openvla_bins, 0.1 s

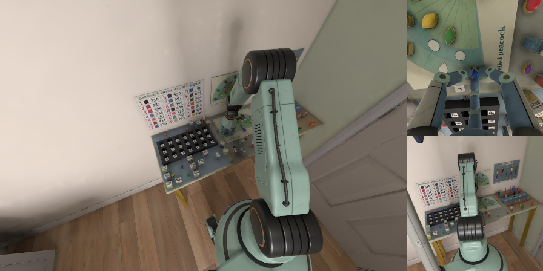R 152 -20 893, -1 59 81, -22 78 -58, 15, tips 0 -15 146, 14 8 147, -14 8 147. Base. Camera 1532, 0 -59 -81

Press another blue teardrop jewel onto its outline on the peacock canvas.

128 127 126 128 128 128 34 128 128 128 128 128 128 128 128 128 128 128 128
